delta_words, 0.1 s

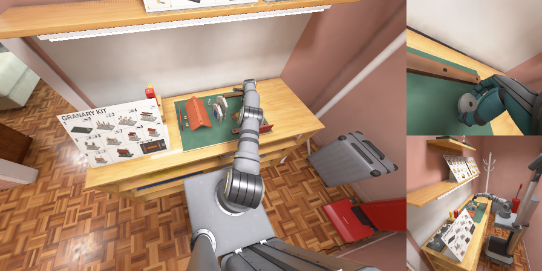R 293 679 737, 0 100 0, 46 0 89, 39, tips 13 11 105, 18 62 105, 3 62 105. Base. Head -15 58. Camera 715, 0 85 53, 100 0 0

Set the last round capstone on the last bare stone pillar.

R left 16 up 50 near 10 tipaway 0 close 15t501514499i499492499m500495499 B500500500
